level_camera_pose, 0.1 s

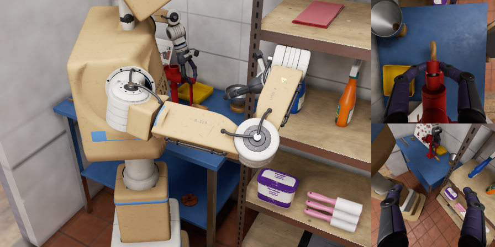R 177 599 1022, -23 63 74, 94 -7 34, 126, tips 0 -74 146, 0 74 147. L 9 898 1640, 30 94 -18, -51 0 -86, 20, tips 0 18 146, 0 -19 146. Base. Camera 1104, -1 57 82, 100 2 0
R544650506477563574594493534126t500500500i500500500 L502724660530594482449500414020t500500500i500500500 B500500500

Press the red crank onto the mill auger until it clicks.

R544650505478563574594493534126 L502724660529594482449500414005t500475488i500538479
